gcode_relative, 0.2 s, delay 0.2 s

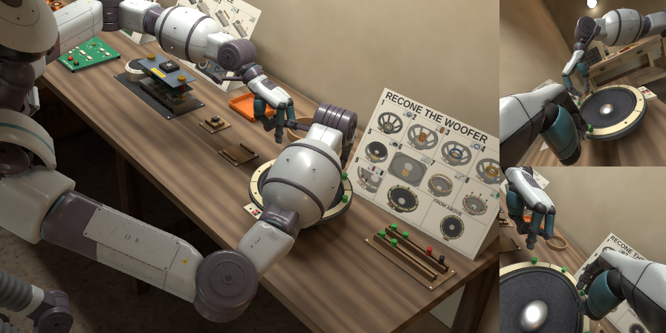R 853 -92 173, 4 7 -100, 70 71 8, 18, tips 21 39 153, 34 77 154, 9 78 154. L 765 78 165, 10 -32 -94, -57 76 -32, 0, tips 29 -54 100, 26 -60 154, 8 -55 93. Base. Camera 215 -1285 1172, 26 75 -60, 95 -30 3

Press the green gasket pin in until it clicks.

T1 G91 G1 X28.2 Y-47.8 Z-0.4 A-0.3 B0.0 C-6.8 S18.3
T2 G91 G1 X1.6 Y-2.3 Z-6.0
